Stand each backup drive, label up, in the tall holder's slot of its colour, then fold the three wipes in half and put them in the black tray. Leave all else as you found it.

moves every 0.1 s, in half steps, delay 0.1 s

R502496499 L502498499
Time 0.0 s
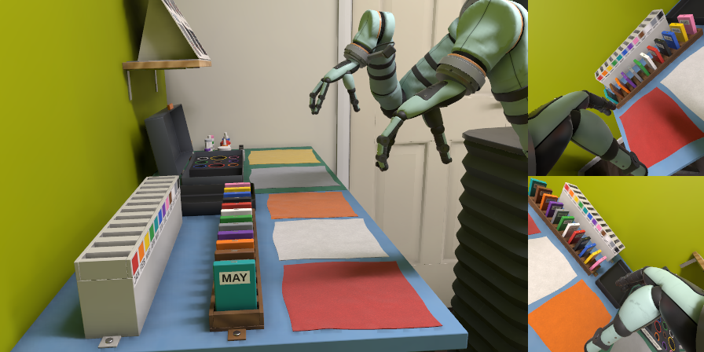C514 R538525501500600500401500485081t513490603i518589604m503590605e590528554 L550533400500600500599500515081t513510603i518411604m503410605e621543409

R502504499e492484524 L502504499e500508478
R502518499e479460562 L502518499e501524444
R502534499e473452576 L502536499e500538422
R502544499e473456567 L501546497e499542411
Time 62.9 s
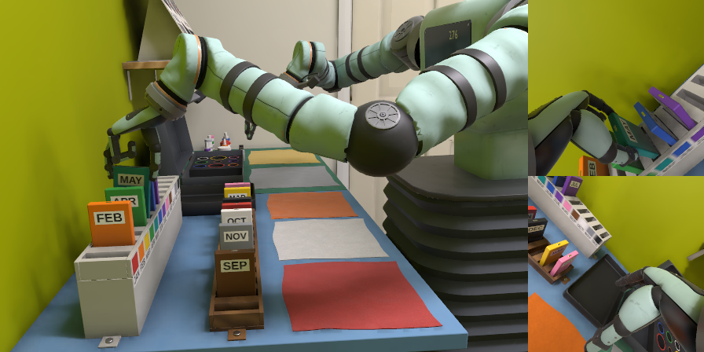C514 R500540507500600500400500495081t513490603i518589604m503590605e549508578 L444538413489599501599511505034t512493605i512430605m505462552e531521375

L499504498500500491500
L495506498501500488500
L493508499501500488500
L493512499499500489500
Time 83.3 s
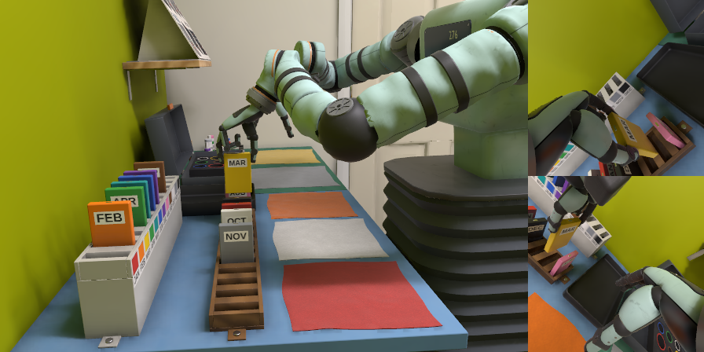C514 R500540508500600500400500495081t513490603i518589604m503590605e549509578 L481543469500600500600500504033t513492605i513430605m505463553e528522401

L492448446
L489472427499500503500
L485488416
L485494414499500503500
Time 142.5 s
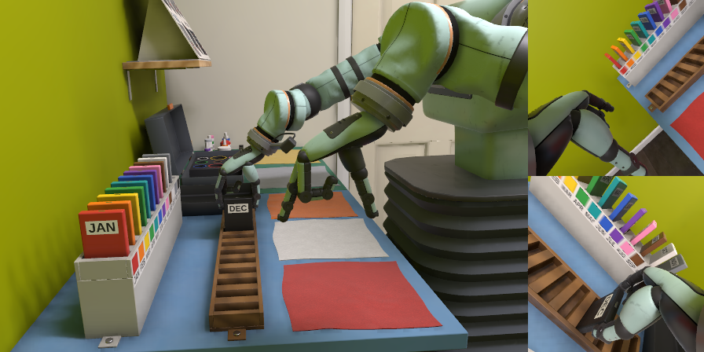C514 R482564451500600500400500496035t513506605i513571605m505537562e522522525 L513539362500600500600500505061t513511603i513411604m505463562e599514327

Rt501522497i502479497m500500497
Ri502478497m500500497
hold
Rm500500497
hold
R501498502
Rm500500498
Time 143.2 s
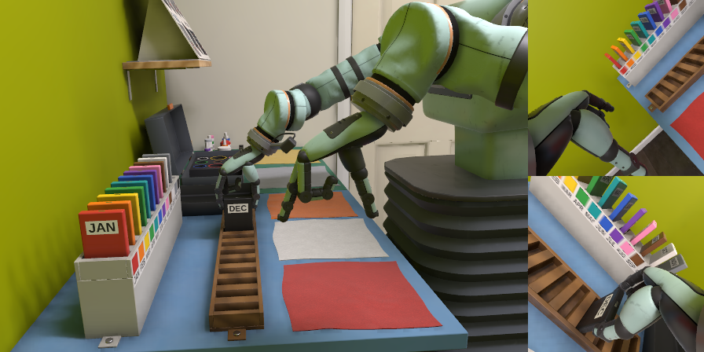C514 R482564451500600500400500496033t513508605i513570605m505537555e522522525 L513539362500600500600500505061t513511603i513411604m505463562e599514327

R501498502
hold
Rm500501499
R501498502
R501496502
R501492502
R501488502
R503484501
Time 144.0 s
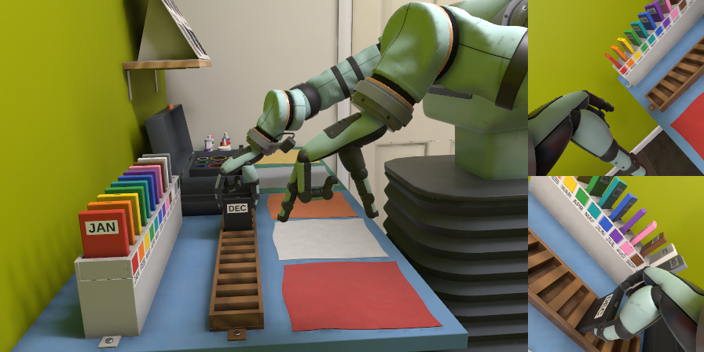C514 R482564451500600500400500496034t513508605i513570605m505538553e522522525 L513539362500600500600500505061t513511603i513411604m505463562e599514327

R504478503
R504468503
R501456502
R501442502
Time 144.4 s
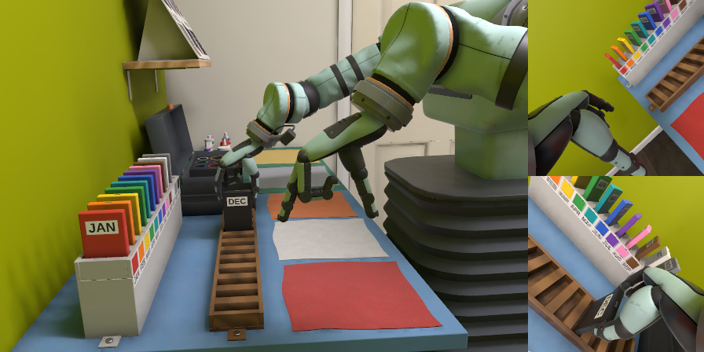C514 R482559451500600500400500496034t513508605i513570605m505538553e521520526 L513539362500600500600500505061t513511603i513411604m505463562e599514327

R501430502
R502420504
R497416508
R481430529499500503500
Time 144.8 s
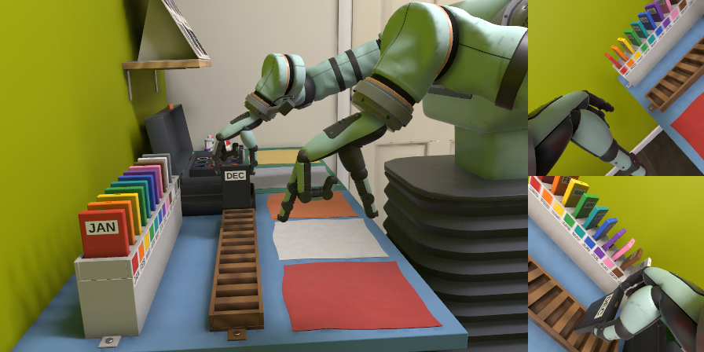C514 R482545451500600500400500496034t513508605i513570605m505538553e519514525 L513539362500600500600500505061t513511603i513411604m505463562e599514327

R466450552500500504500
R455468567501500506500
R450480571499500507500
R448486572499500507500
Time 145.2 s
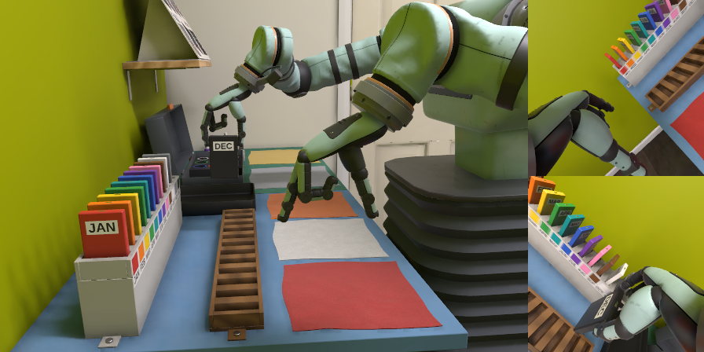C514 R474534460497600500400497496034t513508605i513570605m505538553e518508533 L513539362500600500600500505061t513511603i513411604m505463562e599514327

R447490568501500506500
R437492553501500506500
R426496536499500507500
R426500516
